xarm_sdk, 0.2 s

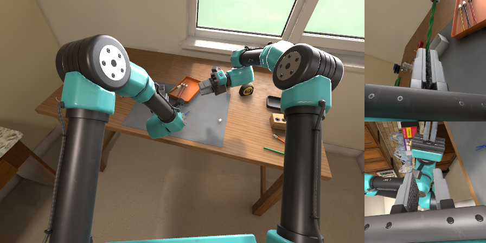R 685 -124 179, -17 96 -23, 19 -20 -96, 26. L 700 50 121, 99 -8 -8, -10 -36 -93, 4. Camera 48 -4 696, 66 -3 -75, -5 -100 0
right.set_servo_cartesian([684.6, -123.9, 179.4, -103.4, -8.5, 12.4])
right.set_gripper_position(233)
left.set_servo_cartesian([700.3, 50.0, 120.9, -94.7, -21.3, -93.0])
left.set_gripper_position(39)

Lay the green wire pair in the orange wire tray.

right.set_servo_cartesian([684.6, -124.1, 180.3, -105.7, -33.6, 19.3])
left.set_servo_cartesian([717.0, 38.3, 117.5, -103.1, -24.8, -86.2])
left.set_gripper_position(4)
